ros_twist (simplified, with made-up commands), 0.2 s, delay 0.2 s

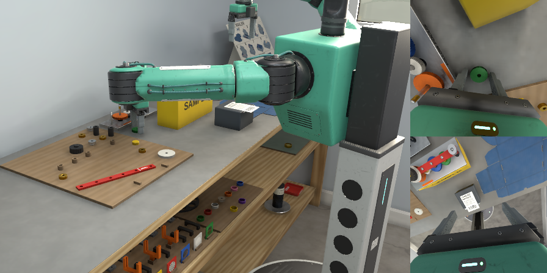R 489 -112 1184, 0 0 -100, 0 -100 0, 110. L 636 284 873, 1 -1 -100, -96 27 -1, 52. Base. Camera -630 1278 1496, 63 -68 -38, -72 -69 3

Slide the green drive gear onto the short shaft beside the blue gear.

right_twist: {linear: {x: 0.000, y: 0.000, z: 0.000}, angular: {x: 0.00, y: 0.00, z: 0.00}}
right_gripper: {position: 0.110}
left_twist: {linear: {x: 0.000, y: -0.003, z: -0.002}, angular: {x: 0.00, y: 0.00, z: 0.00}}
left_gripper: {position: 0.012}
cmd_vel: {linear: {x: 0.000, y: 0.000}, angular: {z: 0.00}}
